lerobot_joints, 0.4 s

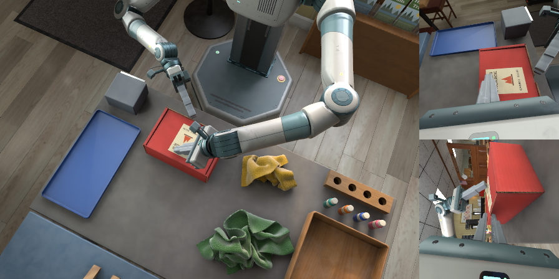R joints 27 41 -45 130 23 -31 -55, 588 -40 96, 66 74 -11, -18 1 -98, 12. L joints 94 23 -97 74 -62 56 -45, 735 -19 107, 6 -59 -80, -100 -5 -4, 0. Torso joints 560. Base. Camera 1059 190 1224, -34 -11 -93, -42 91 5
{"right_j1.pos": 26.8, "right_j2.pos": 41.0, "right_j3.pos": -44.6, "right_j4.pos": 130.1, "right_j5.pos": 22.7, "right_j6.pos": -31.4, "right_j7.pos": -55.1, "right_grip.pos": 10, "left_j1.pos": 93.9, "left_j2.pos": 22.6, "left_j3.pos": -96.9, "left_j4.pos": 73.7, "left_j5.pos": -61.7, "left_j6.pos": 56.2, "left_j7.pos": -45.3, "left_grip.pos": 0, "t1.pos": 560.2, "forward.pos": 0.0, "left.pos": 0.0, "turn_left.pos": 0.0}

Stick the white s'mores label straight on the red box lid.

{"right_j1.pos": 26.3, "right_j2.pos": 41.9, "right_j3.pos": -44.8, "right_j4.pos": 129.0, "right_j5.pos": 23.0, "right_j6.pos": -29.4, "right_j7.pos": -55.5, "right_grip.pos": 10, "left_j1.pos": 95.6, "left_j2.pos": 27.5, "left_j3.pos": -99.6, "left_j4.pos": 88.4, "left_j5.pos": -66.1, "left_j6.pos": 51.2, "left_j7.pos": -35.4, "left_grip.pos": 0, "t1.pos": 559.9, "forward.pos": -0.2, "left.pos": 0.1, "turn_left.pos": 0.0}
